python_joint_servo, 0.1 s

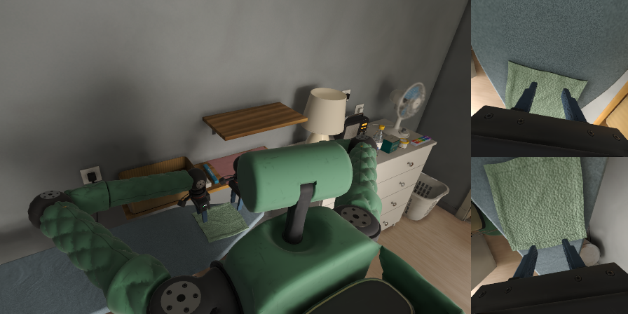R joints 90 57 -103 121 -94 72 -27, 652 -233 47, 0 12 -99, 100 0 0, 49. L joints 88 27 -101 112 84 -73 -4, 654 -61 48, 0 -12 -99, 100 1 0, 49. Torso joints 723. Base. Camera -256 344 975, 72 -45 -53, -50 -86 4
right.servo_j([1.566, 1.001, -1.797, 2.105, -1.648, 1.259, -0.466])
right.gripper.move(0.049)
left.servo_j([1.544, 0.466, -1.760, 1.952, 1.468, -1.272, -0.066])
left.gripper.move(0.049)
torso.move(0.723)
base.move(0.000, 0.000, 0.000)

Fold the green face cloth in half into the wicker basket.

right.servo_j([1.550, 1.003, -1.803, 2.101, -1.665, 1.247, -0.469])
left.servo_j([1.530, 0.463, -1.767, 1.948, 1.453, -1.264, -0.074])
